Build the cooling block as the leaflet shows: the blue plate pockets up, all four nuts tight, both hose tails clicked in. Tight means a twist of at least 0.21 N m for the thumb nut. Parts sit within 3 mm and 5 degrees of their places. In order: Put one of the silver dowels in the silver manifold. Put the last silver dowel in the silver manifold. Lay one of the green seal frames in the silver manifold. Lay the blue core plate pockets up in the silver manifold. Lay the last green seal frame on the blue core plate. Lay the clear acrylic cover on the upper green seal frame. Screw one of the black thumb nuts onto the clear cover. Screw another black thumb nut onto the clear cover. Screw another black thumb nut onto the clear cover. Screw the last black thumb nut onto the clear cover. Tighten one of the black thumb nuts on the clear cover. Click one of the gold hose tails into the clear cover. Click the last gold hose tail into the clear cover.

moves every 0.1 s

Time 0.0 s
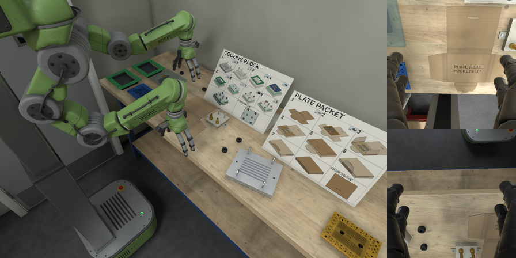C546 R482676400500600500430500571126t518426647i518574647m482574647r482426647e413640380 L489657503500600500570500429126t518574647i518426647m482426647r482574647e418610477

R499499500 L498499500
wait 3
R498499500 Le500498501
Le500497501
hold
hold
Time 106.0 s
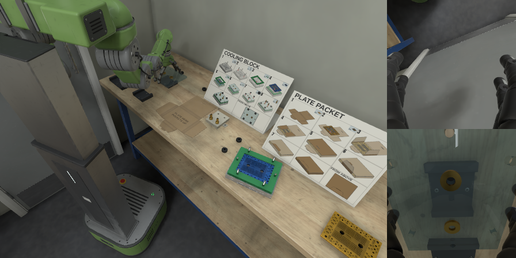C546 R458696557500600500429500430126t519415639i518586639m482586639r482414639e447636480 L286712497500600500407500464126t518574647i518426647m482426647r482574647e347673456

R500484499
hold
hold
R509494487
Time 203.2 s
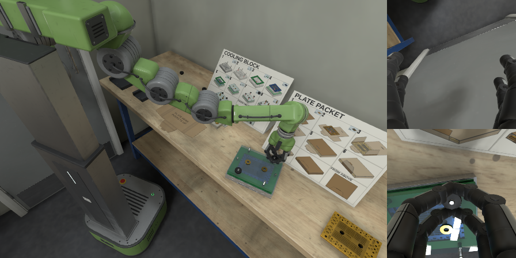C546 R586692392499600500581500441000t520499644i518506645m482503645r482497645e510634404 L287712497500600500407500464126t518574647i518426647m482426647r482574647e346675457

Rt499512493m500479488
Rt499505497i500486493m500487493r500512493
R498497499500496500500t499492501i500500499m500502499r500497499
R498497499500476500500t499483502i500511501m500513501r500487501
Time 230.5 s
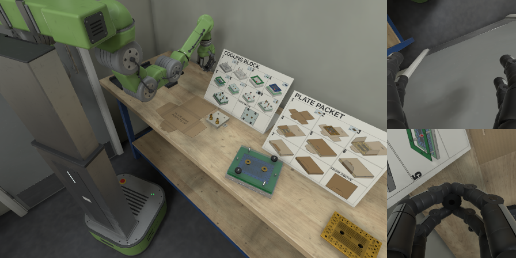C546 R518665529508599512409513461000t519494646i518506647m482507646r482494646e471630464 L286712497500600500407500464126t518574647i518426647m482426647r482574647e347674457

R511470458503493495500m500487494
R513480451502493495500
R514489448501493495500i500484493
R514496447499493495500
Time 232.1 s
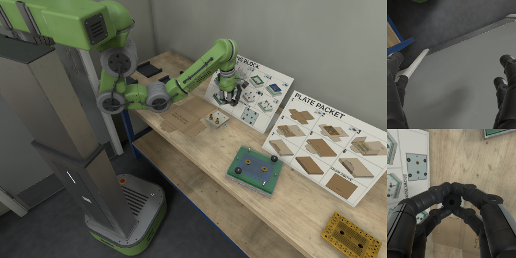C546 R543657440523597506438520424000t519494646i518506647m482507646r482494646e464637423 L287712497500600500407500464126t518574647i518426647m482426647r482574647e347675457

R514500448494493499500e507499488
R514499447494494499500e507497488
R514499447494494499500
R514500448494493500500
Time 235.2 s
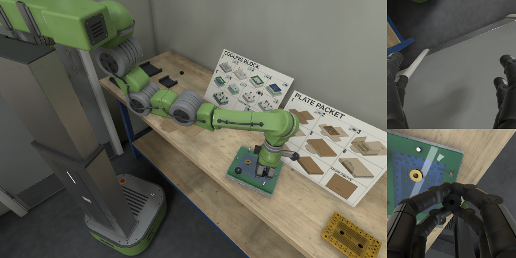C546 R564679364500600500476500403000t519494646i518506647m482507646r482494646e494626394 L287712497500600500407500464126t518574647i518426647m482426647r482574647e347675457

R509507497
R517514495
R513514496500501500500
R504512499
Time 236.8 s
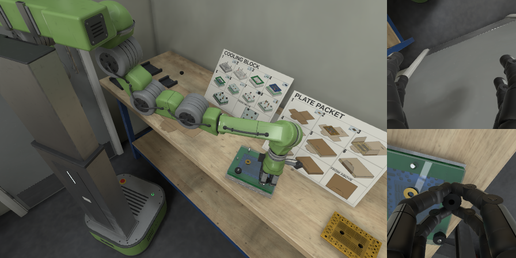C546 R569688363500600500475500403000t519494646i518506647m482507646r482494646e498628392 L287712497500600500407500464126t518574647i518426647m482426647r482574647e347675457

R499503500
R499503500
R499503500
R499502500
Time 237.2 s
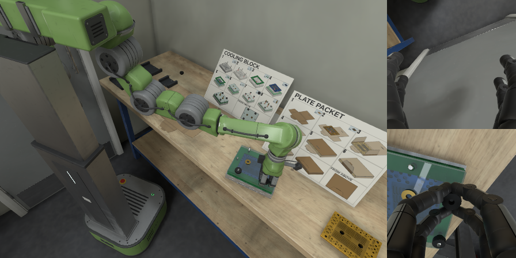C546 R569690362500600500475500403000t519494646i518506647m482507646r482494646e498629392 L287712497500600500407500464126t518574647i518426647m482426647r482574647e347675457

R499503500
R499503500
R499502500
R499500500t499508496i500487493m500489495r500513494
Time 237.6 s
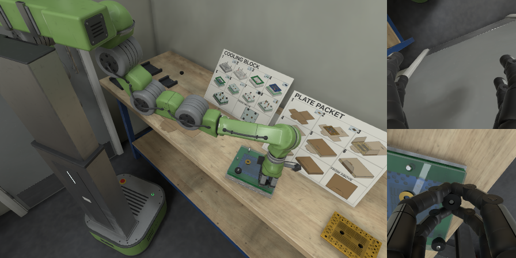C546 R569691362500600500475500403000t519494646i518505647m482507646r482494646e498629392 L287712497500600500407500464126t518574647i518426647m482426647r482574647e347675457

Rt499509496i500485493m500488494r500514493
Rt499508496i500487493m500489495r500513494
Rt500506497i500489495m500491496r500511495
R499500500500503500500t500508496i500487493m500489495r500513494
R499501500500522500500t500510495i500483491m500485493r500517492
R499501500500543500500t499511495i500482491
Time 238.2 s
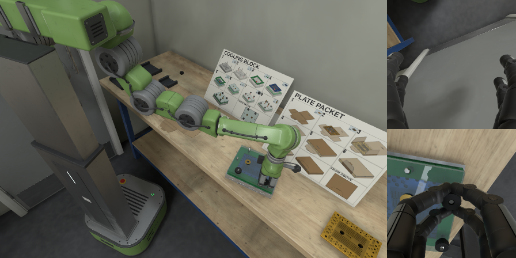C546 R569692362500600500461500408000t519494646i518505646m482507646r482495646e498630392 L287712497500600500407500464126t518574647i518426647m482426647r482574647e347675457

R500501500500553500500t499512494i500481490m500483492r500518491
R499501500500555500500t499514493i500479488m500482490r500519489
R499501500500554500500t500515492i500477487m500479489r500521488
R499501500500554500500t500516492i500476486m500478488r500522487
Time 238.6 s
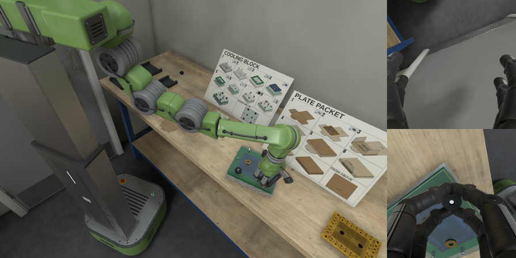C546 R569692362500600500406500465000t519494646i518505646m482507646r482496646e498633392 L287712497500600500407500464126t518574647i518426647m482426647r482574647e347675457

R499502500500554500500
R499502500500554500500
R499502500500554500500
R499502500501555500500
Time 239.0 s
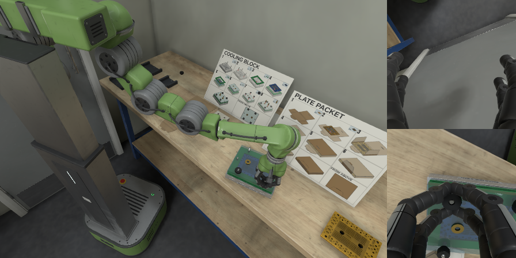C546 R569692362500600500411500545000t519494646i518504646m482507646r482496646e498636392 L287712497500600500407500464126t518574647i518426647m482426647r482574647e347675457

R499503501501555500500
R499503501500554500500
R499504501500554501500
R499505501501554501500
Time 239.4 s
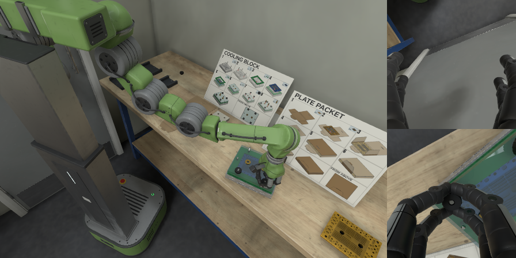C546 R569692362500600500473500596000t519494646i518504646m482506646r482496645e498638392 L286712497500600500407500464126t518574647i518426647m482426647r482574647e347675457

R499505501500555500500
R499505500500555500500
R500505501501554500500
R500505501501554500500
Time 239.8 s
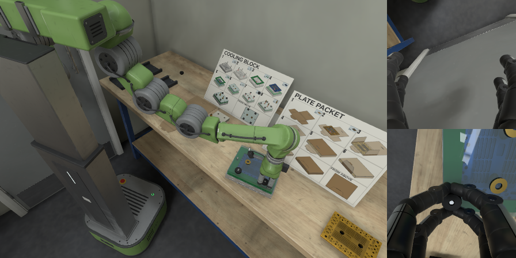C546 R569692362501600500553500585000t519494646i518504646m482506645r482496645e499640392 L286712497500600500407500464126t518574647i518426647m482426647r482574647e347675457

R500506500500554501500
R500506500500554501500
R500506501500554500500
R499507500501554500500
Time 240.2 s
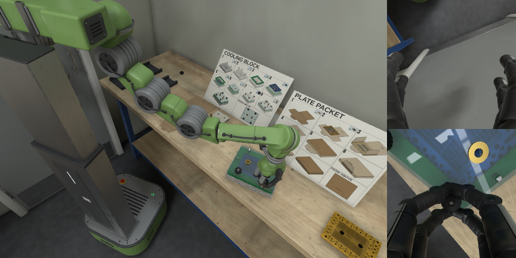C546 R569693362501600499598500518000t519495646i518502645m482504645r482498644e499641392 L286712497500600500407500464126t518574647i518426647m482426647r482574647e347675457

R499506500501554500500i500479488r500520489
R499507501500554500500
R499506501500554501500
R499507501501551501500
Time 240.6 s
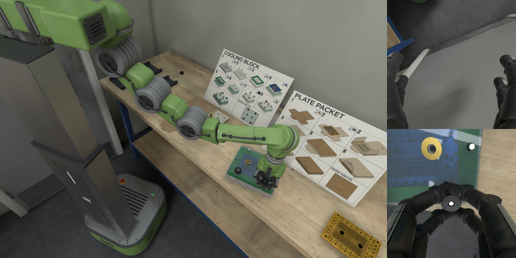C546 R569693362501600499580499440000t520493647i518501644m482505645r482499644e499642392 L286713497500600500407500464126t518574647i518426647m482426647r482574647e347675457

R500507501501532500500t499517491i500480489
R499507501500511500500
hold
R500507501500500501500
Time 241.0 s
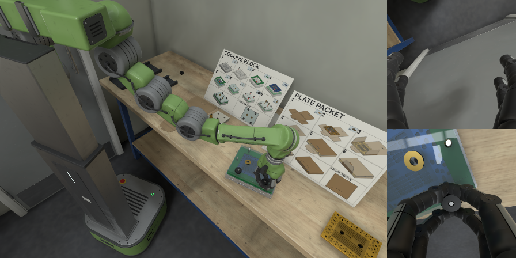C546 R569693362501600499560499420000t519493647i518501644m482506645r482499644e499643392 L286712497500600500407500464126t518574647i518426647m482426647r482574647e347675457

hold
hold
R500500500i500481489r500518490
R500499501500495501500t499510494i500489494m500486492r500510494
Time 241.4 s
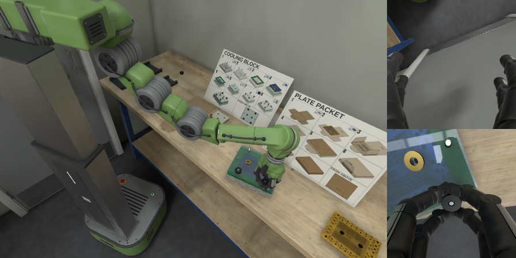C546 R569693362500600500559500419000t519493647i518501644m482506645r482499644e499642391 L286712497500600500407500464126t518574647i518426647m482426647r482574647e347675457

R500499500500475500500t499499498i500505500m500501498r500495500
R499499501500453500500t499490500i500516502m500511501r500485502
R499499501500443500500t500488501i500519503m500514503r500483503
R499499501500442500500t500487501i500519503m500515503r500483503
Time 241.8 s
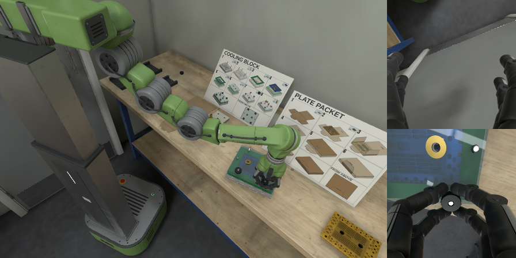C546 R569693362500600500594500466009t518486646i518511645m482512645r482489645e499642392 L287712497500600500407500464126t518574647i518426647m482426647r482574647e347675457

R499499500500442500500t500495501r500488502
R499500500500442500500t500499500i500503500m500502500r500497500
R499500500500442500500t500502500i500498500r500501500
R499499500500443500500r500503500
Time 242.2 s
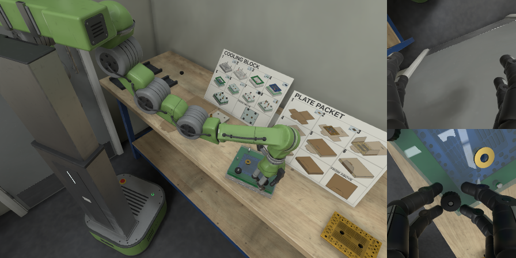C546 R569693363500600500586500552023t519481647i518520646m482519647r482479647e499641392 L287712497500600500407500464126t518574647i518426647m482426647r482574647e347675457

R499499500500443500500t500504498i500495498m500494498r500506498
R499500500500443500500t499500500i500499500m500499500r500501500
R499499500500443500500t500499500
R499499500500443500500t500498501r500499501
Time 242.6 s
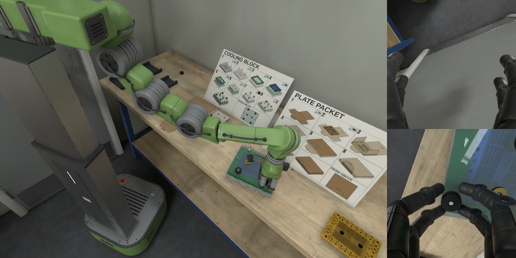C546 R569693362500600500515500599019t518483646i518518646m482517646r482483646e499639391 L287712497500600500407500464126t518574647i518426647m482426647r482574647e347675457

R499499500500443500500
R499499501500442500500
R499500501500442500500
R499500500500442499500
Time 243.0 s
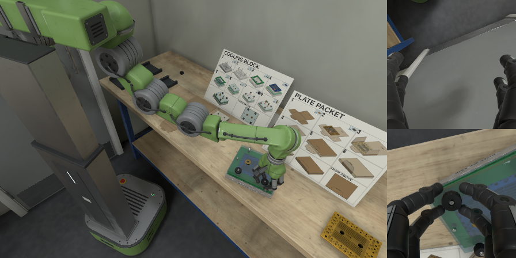C546 R570693363500600501434499575021t518482646i518518647m482517647r482482647e499637392 L287712497500600500407500464126t518574647i518426647m482426647r482574647e347675457

R499500500500443499500
R498500500500442500500
R499500500500442500500
R499500501500443500500
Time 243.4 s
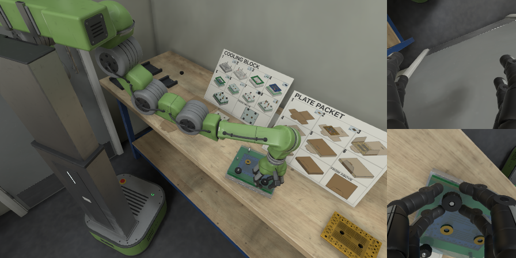C546 R569693362500600501400500496020t518482646i518518647m482517647r482482647e499635391 L287712497500600500407500464126t518574647i518426647m482426647r482574647e347675457

R499500501500442500500
R499500500500442500500
R499500500500442500500m500501500
R499500500500443499500r500499500
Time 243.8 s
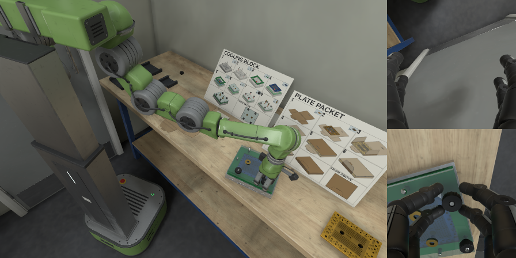C546 R569693362499600500440500420020t518482646i518518647m482517646r482482647e499632392 L287712497500600500407500464126t518574647i518426647m482426647r482574647e347675457

R499500500500443499500
R499500500500447500500
R499500501500467500500
R500500502500488500500i500491498
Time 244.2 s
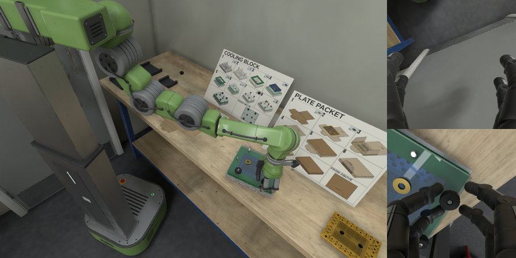C546 R569693362500600500506500400028t518482646i518526648m482518647r482482646e498630392 L286712497500600500407500464126t518574647i518426647m482426647r482574647e347675457

R502500502i500489497
Ri500487497
R503500503i500492497m500497500r500502500
R504498504i500494498m500495500r500505500
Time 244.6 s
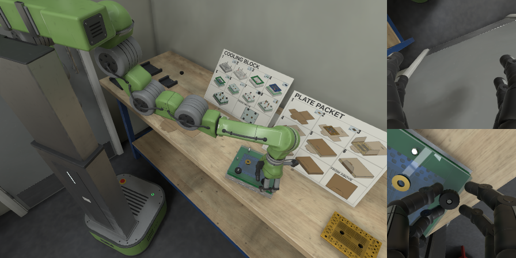C546 R568693362499600500508500400028t518482646i518526648m482518647r482482646e498629392 L286712497500600500407500464126t518574647i518426647m482426647r482574647e347675457

R506496506i500495498
R506495505i500495498m500495500r500505500
R506495504500503498500i500495498m500495500r500505500
R506496503500521498500i500495498m500495500r500505500
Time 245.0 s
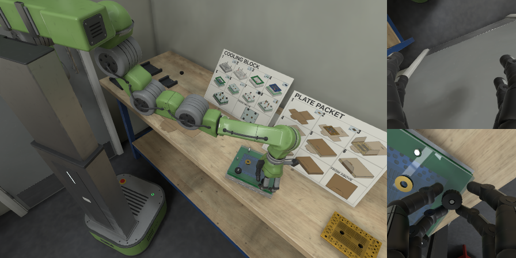C546 R569693363498600500505500400031t518482646i518529648m482512647r482487646e499629392 L286712497500600500407500464126t518574647i518426647m482426647r482574647e347675457

R505496502499541498500i500495498m500495500r500505500
R503497502499551499500i500497499m500499500r500505500
R501498502500554499500r500505500
R500498501500554499500t500501500i500499500m500494498r500501500
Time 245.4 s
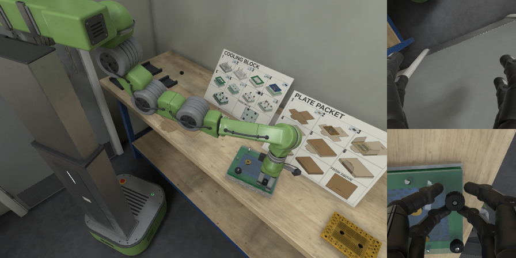C546 R570692363499600500439500420027t518482647i518525647m482515648r482493647e499632392 L287712497500600500407500464126t518574647i518426647m482426647r482574647e347675457

R500499500500555500500t500507497i500489497m500484493r500509495
R500499500500554500500t500514495i500480493m500477489r500517490
R500498500500553500500t500517493i500475490m500474486r500522487
R499499500500554500500t500512495i500482492
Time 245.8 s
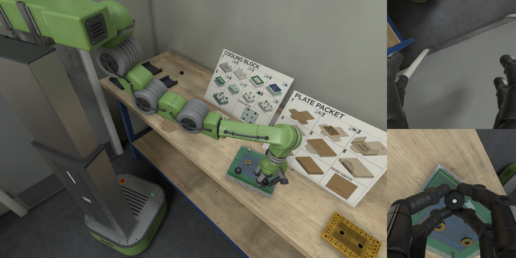C546 R570692363499600500400499490004t519493643i518513643m482507645r482496645e499634392 L287712497500600500407500464126t518574647i518426647m482426647r482574647e347675457

R500498502500554499500t500508497i500485494m500476488r500521489
R500498502499553499500t500507497m500475487
R500498503500553500500r500522488
R501498503500553500500i500487494m500475487
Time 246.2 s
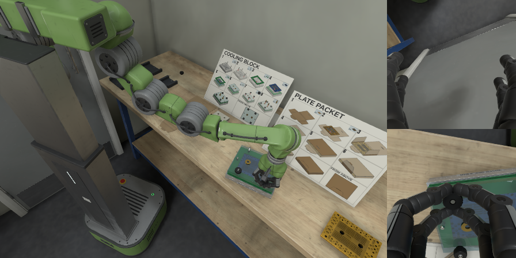C546 R570692362500600500425500566000t519494643i518510643m482506646r482496645e499637392 L287712497500600500407500464126t518574647i518426647m482426647r482574647e347675457

R501498503500554500500t499508496i500487494r500523487
R501498503500554500500
R501499503500553500500m500475486r500524487
R502498504500553500500
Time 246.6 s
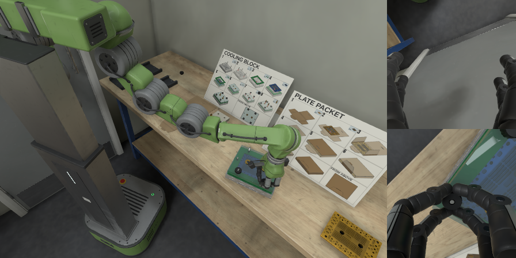C546 R570692362500600500497500600000t519494643i518509643m482505646r482495645e499639392 L287712497500600500407500464126t518574647i518426647m482426647r482574647e347675457

R502498504500553500500
R502499503501553500500
R502499503501554500500t499510496
R502498503500553500500
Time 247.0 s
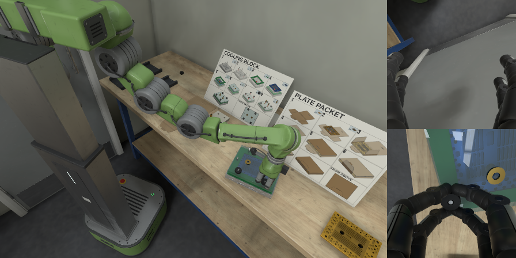C546 R570692363500600500571500570000t519494643i518507642m482505646r482495646e499640392 L286712497500600500407500464126t518574647i518426647m482426647r482574647e347675457

R502499503500550500500
R502499503500539499500i500489495m500475486r500526486
R501499503500525499500
R502499503500518500500
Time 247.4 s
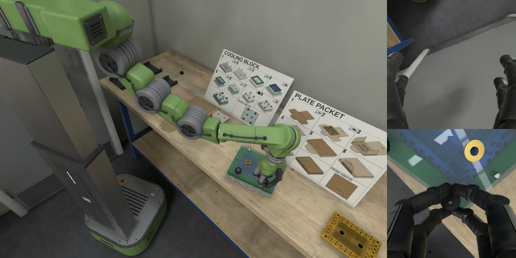C546 R570692362500600499598500519000t519494644i518506642m482505646r482495646e499641392 L286712497500600500407500464126t518574647i518426647m482426647r482574647e347675457

R502499503501518500500t499511495m500474486
R501499503501518500500
R501499503500517500500i500489494r500527485
R502499504500517499500i500488494m500474485
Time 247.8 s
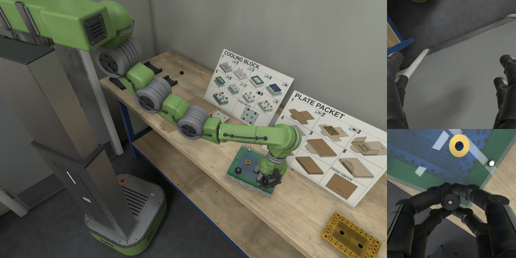C546 R570692362500600499600500491000t519494644i518506643m482504647r482494647e500641392 L287712497500600500407500464126t518574647i518426647m482426647r482574647e347675457

R502499504500517499500
R501499504501517500500t499511495m500477486r500524486
R501499504501517500500
R502499504500517500500
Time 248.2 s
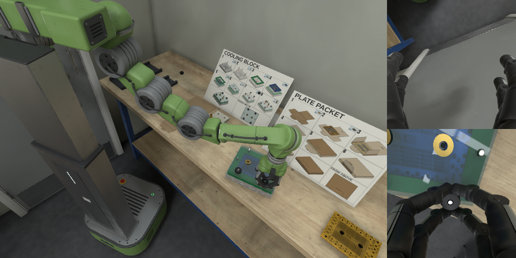C546 R570692362500600500594500465000t519494644i518506642m482503646r482496646e500641392 L287712497500600500407500464126t518574647i518426647m482426647r482574647e347675457

R502499504500517499500i500487494
R502499504500518499500t499512494
R502499504500518500500
R502499504501517500500
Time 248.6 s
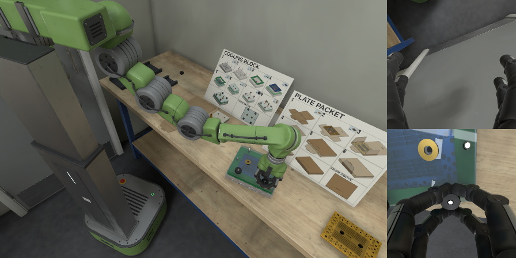C546 R570692362500600499581500441000t519495644i518507643m482503646r482496646e500642392 L286712497500600500407500464126t518574647i518426647m482426647r482574647e347675457

R502499504501517499500
R502499504500517499500
R502499504500516500500
R503499504500510500500
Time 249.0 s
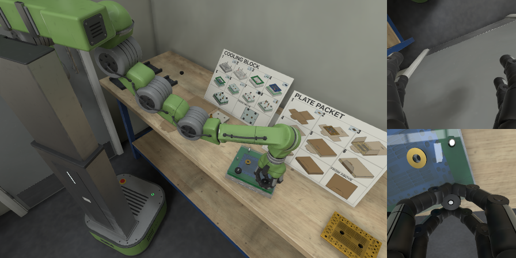C546 R569692362500600499563500422000t519495644i518507643m482503646r482496646e500642392 L286712497500600500407500464126t518574647i518426647m482426647r482574647e347675457

hold
hold
Rm500477486
R503498504501495499500t499505497i500492497m500485491r500515491
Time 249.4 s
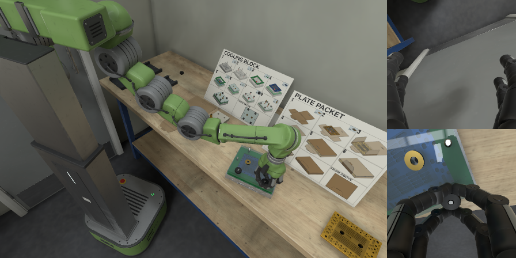C546 R569692362499600499560500420000t519495644i518507643m482503646r482496646e500642392 L286712497500600500407500464126t518574647i518426647m482426647r482574647e347675457

R503498504501475500500t499495500i500503501m500502497r500499497
R503498504500453500500t499488502i500510503m500514500r500487500
R502498504500443499500t499487503i500512504m500517501r500485501
R501498504500441500500t500488503i500511503m500517502r500485501
